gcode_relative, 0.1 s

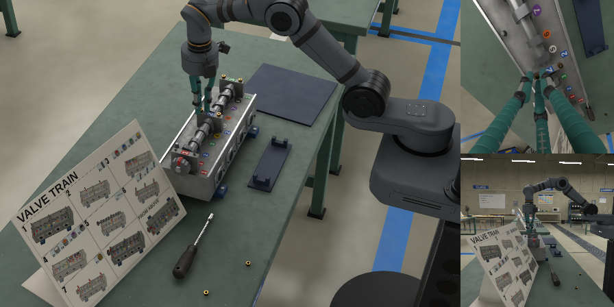R 667 24 175, 0 0 -100, -96 -27 0, 17. Base. Camera 57 1404 1320, 27 -70 -66, -93 -36 1

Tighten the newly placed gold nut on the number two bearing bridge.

G91 G1 X-0.6 Y0.3 Z-0.1 A0.2 B0.1 C7.0 S16.7
